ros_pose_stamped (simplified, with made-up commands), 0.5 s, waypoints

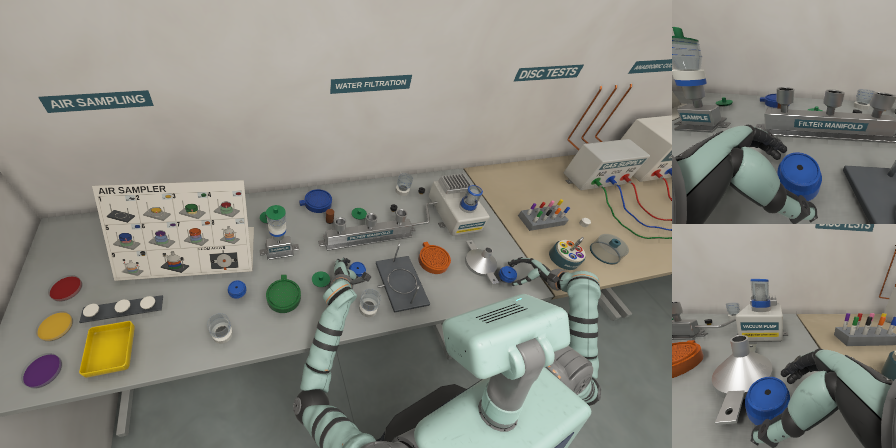R 365 -489 41, 44 53 -73, 77 -64 0, 66, tips 13 0 105, 18 79 106, 4 78 105. L 609 -20 40, 9 -73 -68, -99 -13 0, 66, tips 13 0 105, 18 -79 106, 4 -78 105. Base. Camera 100 390 996, 56 -36 -75, -48 -88 6
right_pose: {position: {x: 0.3655, y: -0.4892, z: 0.0407}, orientation: {x: -0.840, y: -0.398, z: -0.334, w: 0.155}}
right_gripper: {position: 0.0655}
right_thumb: {thumb_x: 0.0128, thumb_y: 0.0003, thumb_z: 0.1050}
right_index: {index_x: 0.0177, index_y: 0.0786, index_z: 0.1057}
right_middle: {middle_x: 0.0035, middle_y: 0.0782, middle_z: 0.1053}
left_pose: {position: {x: 0.6091, y: -0.0199, z: 0.0399}, orientation: {x: 0.688, y: -0.605, z: 0.300, w: 0.265}}
left_gripper: {position: 0.0664}
left_thumb: {thumb_x: 0.0127, thumb_y: 0.0004, thumb_z: 0.1050}
left_index: {index_x: 0.0177, index_y: -0.0787, index_z: 0.1055}
left_middle: {middle_x: 0.0035, middle_y: -0.0785, middle_z: 0.1053}
base: {forward: 0.0000, left: 0.0000, turn_left: 0.000}

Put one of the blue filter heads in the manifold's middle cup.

right_pose: {position: {x: 0.3724, y: -0.4806, z: 0.0328}, orientation: {x: -0.840, y: -0.397, z: -0.334, w: 0.155}}
right_gripper: {position: 0.0544}
right_thumb: {thumb_x: 0.0129, thumb_y: 0.0045, thumb_z: 0.1050}
right_index: {index_x: 0.0176, index_y: 0.0725, index_z: 0.1057}
right_middle: {middle_x: 0.0036, middle_y: 0.0687, middle_z: 0.1053}
left_pose: {position: {x: 0.6110, y: -0.0315, z: 0.0335}, orientation: {x: 0.688, y: -0.605, z: 0.301, w: 0.265}}
left_gripper: {position: 0.0541}
left_thumb: {thumb_x: 0.0128, thumb_y: -0.0041, thumb_z: 0.1050}
left_index: {index_x: 0.0177, index_y: -0.0711, index_z: 0.1055}
left_middle: {middle_x: 0.0036, middle_y: -0.0689, middle_z: 0.1053}
